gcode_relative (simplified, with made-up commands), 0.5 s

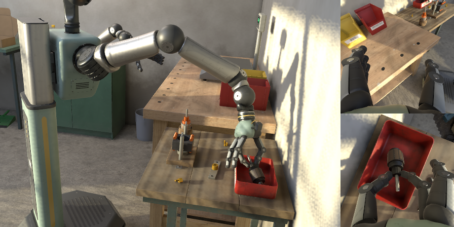R 435 -792 60, -15 -49 -86, -97 25 3, 15, tips 0 -19 144, 23 78 145, 0 14 146, -23 78 145. L 494 77 205, 29 -83 -48, -95 -19 -25, 126, tips 0 76 145, 23 -74 147, 0 -74 147, -23 -74 147. Camera -352 -1507 621, 49 79 -36, 86 -51 5

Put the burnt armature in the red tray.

T1 G91 G1 X0.1 Y1.2 Z-0.2 A-0.8 B-0.2 C0.0 S0.8
T1 M100 (thumb) 0.0 -15.3 7.2
T1 M100 (middle) 0.0 24.1 16.1
T2 G91 G1 X0.0 Y-0.1 Z0.0
